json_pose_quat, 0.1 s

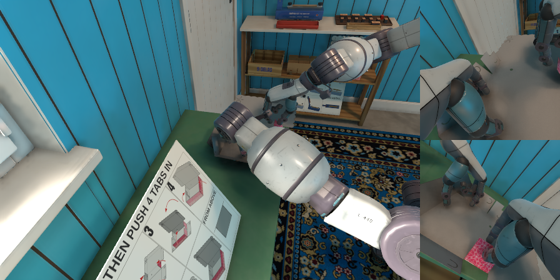R 688 -82 797, 11 0 -99, 99 1 11, 4, tips 21 39 153, 24 73 155, 8 54 93. L 804 41 760, -17 -15 -97, -68 74 0, 42, tips 24 -15 153, 21 -101 154, 9 -54 93. Base. Camera 658 679 1391, 26 -69 -68, -95 -29 -8
{"right": {"position": [0.688, -0.082, 0.797], "rotation": [0.039, 0.703, 0.709, 0.038], "gripper": 0.004, "thumb": [0.021, 0.039, 0.153], "index": [0.024, 0.073, 0.155], "middle": [0.008, 0.054, 0.093]}, "left": {"position": [0.804, 0.041, 0.760], "rotation": [0.108, 0.361, -0.926, 0.040], "gripper": 0.042, "thumb": [0.024, -0.015, 0.153], "index": [0.021, -0.101, 0.154], "middle": [0.009, -0.054, 0.093]}, "base": [0.000, 0.000, 0.000]}

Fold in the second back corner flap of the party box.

{"right": {"position": [0.683, -0.084, 0.792], "rotation": [0.011, 0.713, 0.701, 0.005], "gripper": 0.000, "thumb": [0.021, 0.044, 0.153], "index": [0.025, 0.067, 0.155], "middle": [0.008, 0.055, 0.093]}, "left": {"position": [0.802, 0.041, 0.743], "rotation": [0.112, 0.362, -0.925, 0.039], "gripper": 0.027, "thumb": [0.023, -0.018, 0.153], "index": [0.021, -0.099, 0.155]}}
